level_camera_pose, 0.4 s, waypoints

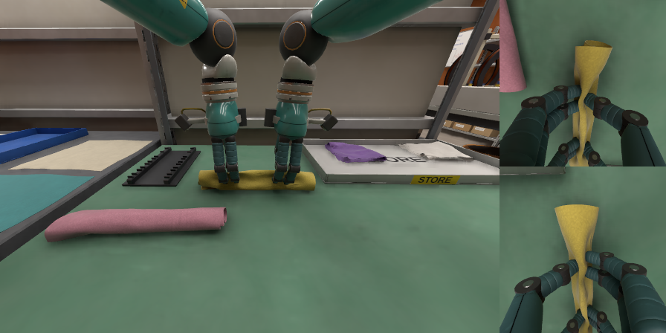R 65 180 329, -7 100 0, 2 0 -100, 4, tips 0 -12 143, 12 10 145, -12 8 145. L -40 179 326, 7 100 0, -2 0 100, 0, tips 0 10 143, 12 -8 145, -12 -7 145. Base. Head 0 26. Camera 211, 0 44 90, 100 0 0
R516545332493600500502500400004t500500500i500500500m500500500 L490545332507600500498500600000t500500500i500500500m500500500 B500500500 E500500

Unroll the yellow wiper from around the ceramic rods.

R516543332493600500502501400000t500505499i500495499m500495499 L490542332507600500498500600000t500496499i500504499m500504499 E498503
